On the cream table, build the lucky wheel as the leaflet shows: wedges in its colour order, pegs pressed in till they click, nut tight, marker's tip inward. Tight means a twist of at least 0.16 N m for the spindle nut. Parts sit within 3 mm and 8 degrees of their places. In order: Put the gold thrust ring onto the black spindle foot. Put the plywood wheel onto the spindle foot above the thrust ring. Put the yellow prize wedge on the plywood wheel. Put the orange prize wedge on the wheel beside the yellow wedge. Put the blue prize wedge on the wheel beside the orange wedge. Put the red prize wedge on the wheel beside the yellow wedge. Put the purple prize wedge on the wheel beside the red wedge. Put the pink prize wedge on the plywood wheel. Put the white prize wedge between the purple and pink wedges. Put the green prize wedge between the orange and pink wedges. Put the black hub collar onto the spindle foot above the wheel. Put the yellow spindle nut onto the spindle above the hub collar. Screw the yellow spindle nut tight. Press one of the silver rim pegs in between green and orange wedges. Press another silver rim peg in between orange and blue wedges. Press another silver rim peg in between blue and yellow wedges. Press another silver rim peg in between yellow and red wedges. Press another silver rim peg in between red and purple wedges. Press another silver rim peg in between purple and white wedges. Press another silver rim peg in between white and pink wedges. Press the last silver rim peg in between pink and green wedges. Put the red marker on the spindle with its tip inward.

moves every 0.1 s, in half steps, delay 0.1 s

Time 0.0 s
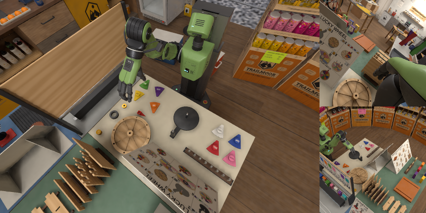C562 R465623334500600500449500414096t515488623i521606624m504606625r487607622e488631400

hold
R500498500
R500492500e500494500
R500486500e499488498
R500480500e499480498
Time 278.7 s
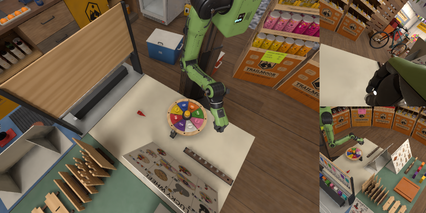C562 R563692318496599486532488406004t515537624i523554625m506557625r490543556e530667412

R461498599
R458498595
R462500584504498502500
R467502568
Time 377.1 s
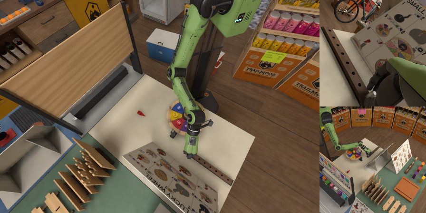C562 R525704285490599492487491401016t515531625i523562626m506563626r490540565e511659383

Ri500494500m500494500
Rt500506500i500494500m500494500
Rt501505498i500497499m500497498
Rt501509496i500497498m500496497r500500497
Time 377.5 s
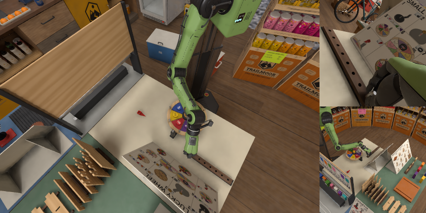C562 R525704285490599492487491401007t515535625i523557626m506558626r490540566e511659383

Rt501509497
Rt500507498r500500497
Rt500505499i499499500r500500497
hold
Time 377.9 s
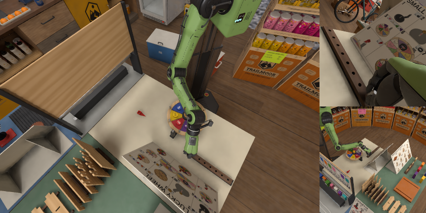C562 R525704285490599492487491401005t515537624i524556625m507558625r490540563e511659383

Rr500500497
Rt500506498r500501497
R500496500
R500490500
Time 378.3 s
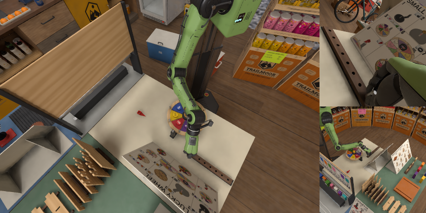C562 R525704285490599492487491401006t515536624i523556625m507558625r490541559e511659383

R500484500500502500500
R500480500500504500500
R500476500500504500500
R500474500
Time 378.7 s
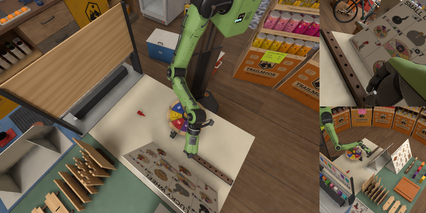C562 R525701285490599493485491401005t515537624i523556625m507558625r490541558e510658383

R500484500500502500500
hold
hold
R506490514500498500500
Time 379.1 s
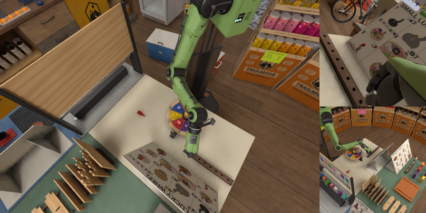C562 R525697285490599493484491402005t515537624i523556625m507558625r490541558e510658382

R514478531500496500500
R522464551499492502500
R530454570499490502500
R536450582499486502500t499506498i500498499r500501499
